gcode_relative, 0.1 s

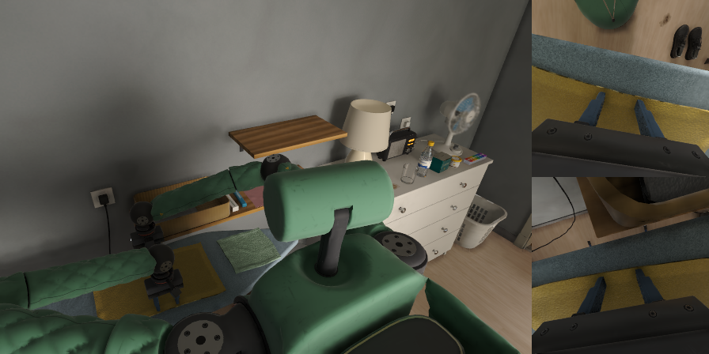R 776 211 -4, 0 0 -100, -2 -100 0, 53. L 533 218 -4, 0 0 -100, 3 100 0, 53. Base. Camera -256 344 975, 72 -45 -53, -50 -86 4

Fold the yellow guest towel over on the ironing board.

T1 G91 G1 X0.0 Y0.0 Z0.0 A0.0 B0.0 C0.0 S48.7
T2 G91 G1 X-0.1 Y0.0 Z-1.0 A0.0 B0.0 C0.0 S49.6
